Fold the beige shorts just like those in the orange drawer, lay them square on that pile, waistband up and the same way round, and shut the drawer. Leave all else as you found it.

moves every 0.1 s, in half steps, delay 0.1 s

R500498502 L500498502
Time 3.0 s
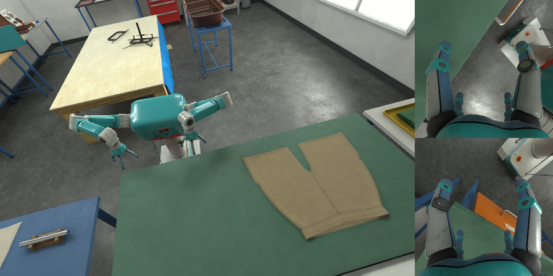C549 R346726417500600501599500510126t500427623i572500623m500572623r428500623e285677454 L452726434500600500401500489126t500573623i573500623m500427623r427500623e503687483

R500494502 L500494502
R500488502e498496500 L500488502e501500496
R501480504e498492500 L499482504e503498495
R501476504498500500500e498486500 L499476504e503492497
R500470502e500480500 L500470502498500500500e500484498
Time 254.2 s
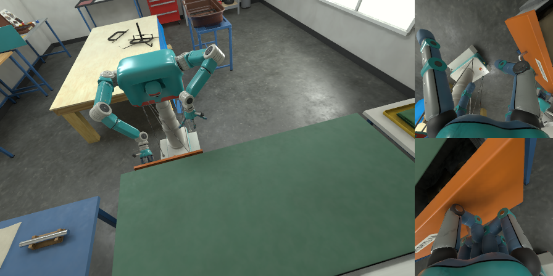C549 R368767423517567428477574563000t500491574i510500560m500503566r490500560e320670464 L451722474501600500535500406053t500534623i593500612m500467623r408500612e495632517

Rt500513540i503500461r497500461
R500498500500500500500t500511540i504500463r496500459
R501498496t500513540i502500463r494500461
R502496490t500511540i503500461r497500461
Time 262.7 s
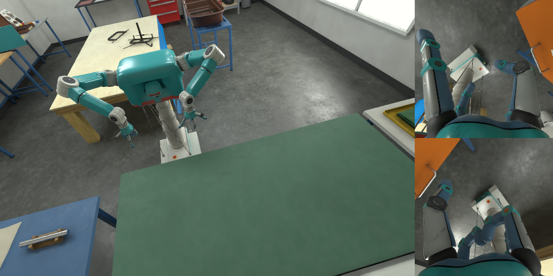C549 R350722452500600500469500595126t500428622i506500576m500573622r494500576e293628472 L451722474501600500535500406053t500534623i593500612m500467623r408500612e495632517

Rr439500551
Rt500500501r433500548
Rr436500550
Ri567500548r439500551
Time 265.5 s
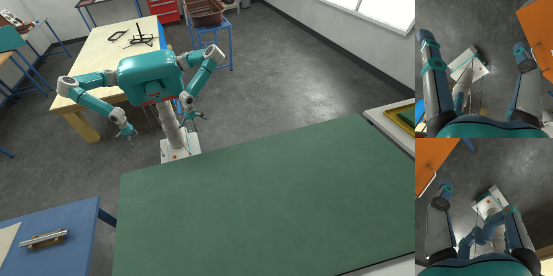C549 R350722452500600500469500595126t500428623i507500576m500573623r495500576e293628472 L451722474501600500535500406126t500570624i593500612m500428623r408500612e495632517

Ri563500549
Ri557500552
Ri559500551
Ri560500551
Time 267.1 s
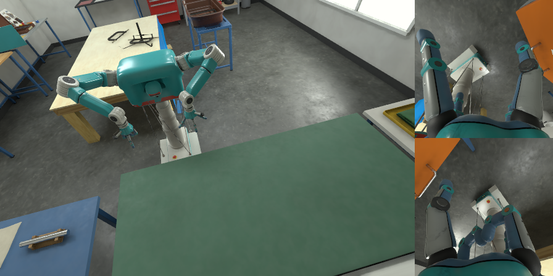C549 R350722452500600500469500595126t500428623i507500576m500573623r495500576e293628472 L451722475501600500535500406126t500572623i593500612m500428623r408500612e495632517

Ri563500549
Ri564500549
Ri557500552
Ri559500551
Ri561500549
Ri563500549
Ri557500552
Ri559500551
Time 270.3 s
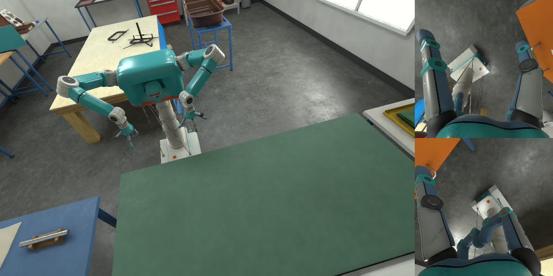C549 R350722452500600500469500595126t500402607i503500575m500597608r491500574e293628472 L451722475500600500535500406126t500572623i593500612m500428623r408500612e495632517

Ri598500529r406500527
Rr410500532
Rr406500527
Rr410500532
Rr408500530
Rr405500526
Rr408500529
Rr406500527
Rr410500532
Rr406500526
Rr410500532
Rr408500530
Rr405500526
Rr408500530
Rr406500527
Rr410500532
Rr406500527
Rr410500532
Rr408500530
Rr405500526
Rr408500530
Rr406500527
Rr410500532
Rr406500527
Rr410500532
Rr408500530
Rr405500526
Rr408500530
Rr406500527
Rr410500532
Rr406500527
Rr410500532
Rr408500530
Rr405500526
Rr408500530
Rr406500527
Rr410500532
Rr406500527
Rr410500532
Rr408500530
Rr405500526
Rr408500530
Rr406500527
Rr410500532
Rr406500527
Rr410500532
Rr408500530
Rr405500526
Rr408500530
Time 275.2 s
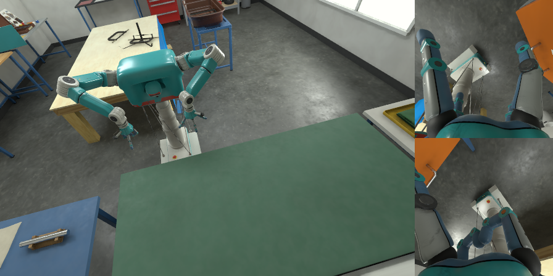C549 R350722452500600500469500595126t500395599i503500575m500603601r491500574e293628472 L451722475500600500535500406126t500572623i593500612m500428623r408500612e495632517

Rr406500527
Rr410500532
Rr406500527
Rr410500532
Rr408500530
Rr405500526
Rr408500530
Rr406500527
Rr410500532
Rr406500527
Rr410500532
Rr408500530
Rr405500526
Rr409500530
Ri550500550r451500550
Ri506500533r491500537
Ri498500504r507500505
Ri498500503r507500498
Ri498500503r506500498
Ri499500504r505500498
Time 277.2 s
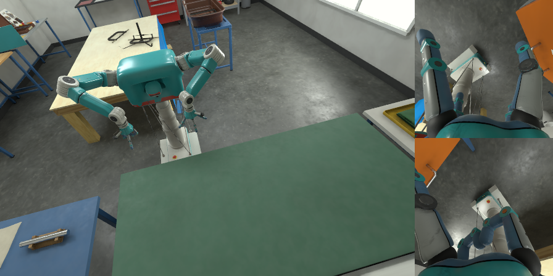C549 R350722452500600500469500595126t500395599i505500572m500604601r493500571e293628472 L451722475500600500535500406126t500572623i593500612m500428623r408500612e495632517

Ri500500504r505500498
Ri500500504
Ri500500504r504500499
Ri500500504r504500499
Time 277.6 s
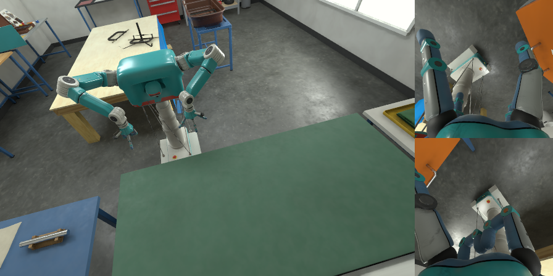C549 R350722452500600500469500595126t500395599i507500568m500604600r495500567e293628472 L451722475500600500535500406126t500572623i593500612m500428623r408500612e495632517

Ri500500504r504500499
Ri500500504r504500499
Ri500500504r504500499
Rt500502502i498500509m500500501r505500504
Rt500509510i501500532m500492508r503500529
Rt500520518i523500554m500480517r474500556
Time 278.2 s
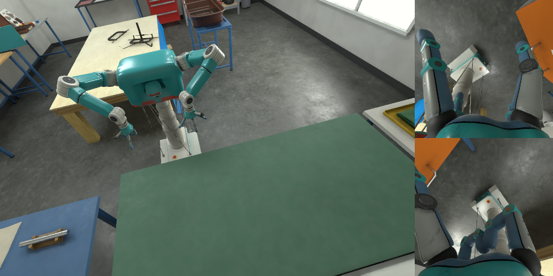C549 R350722452500600500469500595126t500397601i510500568m500603602r498500567e293628472 L451722475500600500535500406126t500572623i593500612m500428623r408500612e495632517

Rt500527520i549500557m500474519r438500557
Rt500523515i561500550m500476516r432500550
Rt500514507i556500551r436500551
Ri558500550
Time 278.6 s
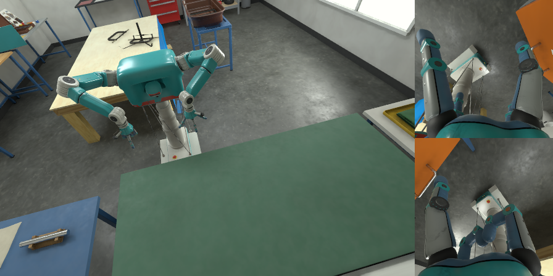C549 R350722452500600500469500595126t500424622i508500575m500578621r496500574e293628472 L451722475500600500535500406126t500572623i593500612m500428623r408500612e495632517

Ri559500550m500497501r433500550
Ri562500549r440500552
Ri556500551r438500551
Ri558500550r434500550
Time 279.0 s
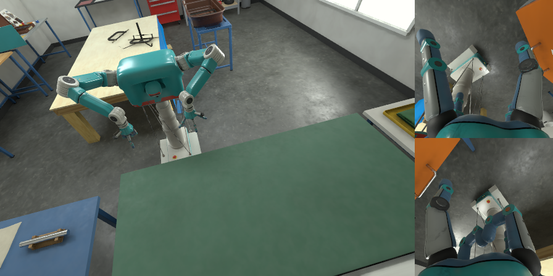C549 R350722452500600500469500595126t500427623i508500575m500573623r496500574e293628472 L451722475500600500535500406126t500572623i593500612m500428623r408500612e495632517

Ri559500550
Ri562500549r440500552
Ri556500551r437500551
Ri558500550
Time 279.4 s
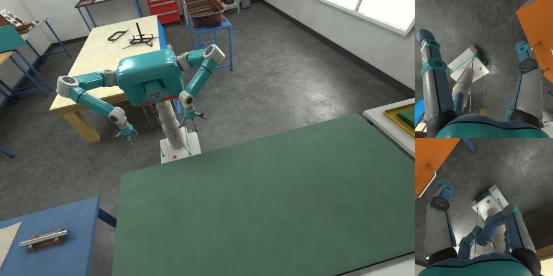C549 R350722452500600500469500595126t500427623i508500575m500573623r496500574e293628472 L451722475500600500535500406126t500572623i593500612m500428623r408500612e495632517

Ri559500550r433500550
Ri562500549r440500552
Ri556500551r438500551
Ri558500550r434500550
Ri559500550
Ri562500549r440500552
Ri556500551r437500551
Ri558500550
Ri559500550r433500550
Ri562500549r440500552
Ri556500551r438500551
Ri558500550r434500550
Ri559500550
Ri562500549r440500552
Ri556500551r437500551
Ri558500550
Ri559500550r433500550
Ri562500549r440500552
Ri556500551r438500551
Ri558500550r434500550
Ri559500550
Ri562500549r440500552
Ri556500551r437500551
Ri558500550
Ri559500550r433500550
Ri562500549r440500552
Ri556500551r438500551
Ri558500550r434500550
Ri559500550
Ri562500549r440500552
Ri556500551r437500551
Ri558500550
Ri559500550r433500550
Ri562500549r440500552
Ri556500551r438500551
Ri558500550r434500550
Ri559500550
Ri562500549r440500552
Ri556500551r437500551
Ri558500550
Ri559500550r433500550
Ri562500549r440500552
Ri556500551r438500551
Ri558500550r434500550
Ri559500550
Ri562500549r440500552
Ri556500551r437500551
Ri558500550
Ri559500550r433500550
Ri562500549r440500552
Ri556500551r438500551
Ri558500550r434500550
Ri559500550
Ri562500549r440500552
Ri556500551r437500551
Ri558500550
Ri559500550r433500550
Ri562500549r440500552
Ri556500551r438500551
Ri558500550r434500550
Ri559500550
Ri562500549r440500552
Ri556500551r437500551
Ri558500550
Ri559500550r433500550
Ri562500549r440500552
Ri556500551r438500551
Ri558500550r434500550
Ri559500550
Ri562500549r440500552
Ri556500551r437500551
Ri558500550
Ri559500550r433500550
Ri562500549r440500552
Ri556500551r438500551
Ri558500550r434500550
Ri559500550
Ri562500549r440500552
Ri556500551r437500551
Ri558500550
Ri559500550r433500550
Ri562500549r440500552
Ri556500551r438500551
Ri558500550r434500550
Ri559500550
Ri562500549r440500552
Ri556500551r437500551
Ri558500550
Ri559500550r433500550
Ri562500549r440500552
Ri556500551r438500551
Ri558500550r434500550
Ri559500550
Ri562500549r440500552
Ri556500551r437500551
Ri558500550
Ri559500550r433500550
Ri562500549r440500552
Ri556500551r438500551
Ri558500550r434500550
Ri559500550
Ri562500549r440500552
Ri556500551r437500551
Ri558500550
Ri559500550r433500550
Ri562500549r440500552
Ri556500551r438500551
Ri558500550r434500550
Ri559500550
Ri562500549r440500552
Ri556500551r437500551
Ri558500550
Ri559500550r433500550
Ri562500549r440500552
Ri556500551r438500551
Ri558500550r434500550
Ri559500550
Ri562500549r440500552
Ri556500551r437500551
Ri558500550
Ri559500550r433500550
Ri562500549r440500552
Ri556500551r438500551
Ri558500550r434500550
Ri559500550
Ri562500549r440500552
Ri556500551r437500551
Ri558500550
Ri559500550r433500550
Ri562500549r440500552
Ri556500551r438500551
Ri558500550r434500550
Ri559500550
Ri562500549r440500552
Ri556500551r437500551
Ri558500550
Ri559500550r433500550
Ri562500549r440500552
Ri556500551r438500551
Ri558500550r434500550
Ri559500550
Ri562500549r440500552
Ri556500551r437500551
Ri558500550
Ri559500550r433500550
Ri562500549r440500552
Ri556500551r438500551
Ri558500550r434500550
done
